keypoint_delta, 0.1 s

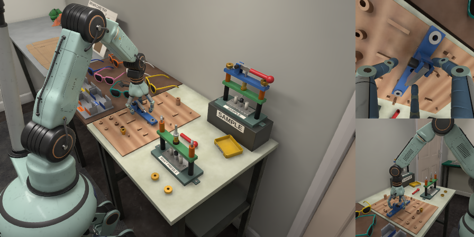R -175 772 1074, 3 100 3, 78 -4 63, 79, tips 0 -48 147, 41 24 147, -41 23 147. Base. Camera 813, 0 61 79, 100 0 0

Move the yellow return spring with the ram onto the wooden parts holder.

R504462500498497499491503494t500500500i499500500m500499500 B500500500
